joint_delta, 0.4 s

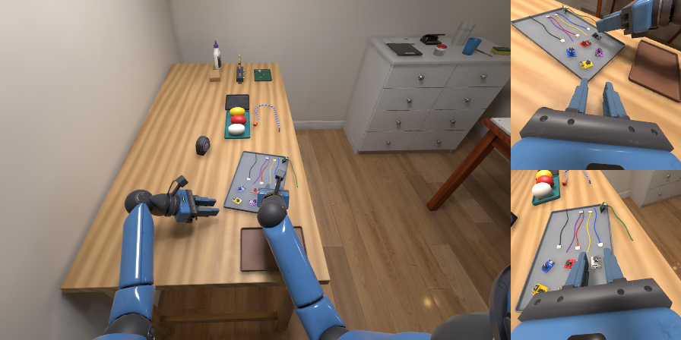R joints -14 7 105 -29 -62 -148, 636 -177 51, 81 -24 -54, -29 -96 0, 30. L joints 1 22 82 58 -89 107, 600 37 46, 16 -84 -52, -98 -18 -1, 30. Torso joints 580. Camera 109 -14 707, 69 -13 -72, -18 -98 0

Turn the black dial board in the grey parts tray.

R484485496468520537500 L532493511508470487500
